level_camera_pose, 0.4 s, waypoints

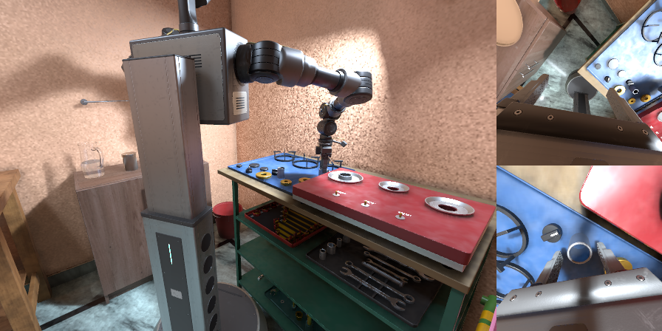R 377 374 1110, 0 100 -1, -18 -1 -98, 65. L -170 44 1423, 0 100 0, 93 0 -37, 110. Base. Camera 436, -1 30 95, 100 2 0
R594593528500600499482499402065 L458511606500600500593500463110 B500500500

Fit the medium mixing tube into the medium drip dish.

R594595528500600500480500402034 B500500499
